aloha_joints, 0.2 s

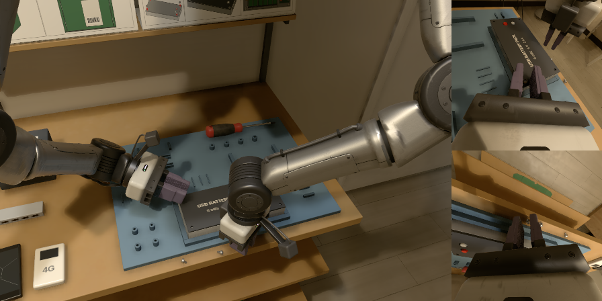R joints -45 3 -54 83 -40 -58 32, -134 27 42, 0 0 -100, -59 80 0, 15. L joints -24 30 -40 84 92 -67 50, 3 119 71, -47 -82 -32, -87 49 0, 16. Torso joints 609. Base. Camera -503 213 688, 67 -25 -69, -31 -95 4
[-0.426, 0.529, -0.693, 1.471, 1.611, -1.176, 0.867, 0.17, -0.778, 0.046, -0.936, 1.448, -0.695, -1.016, 0.564, 0.16, 0.609, 0.000, 0.000, 0.000]

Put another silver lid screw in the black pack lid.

[-0.426, 0.529, -0.694, 1.471, 1.611, -1.176, 0.867, 0.17, -0.756, 0.042, -0.936, 1.401, -0.690, -0.992, 0.558, 0.16, 0.609, 0.000, 0.000, 0.000]
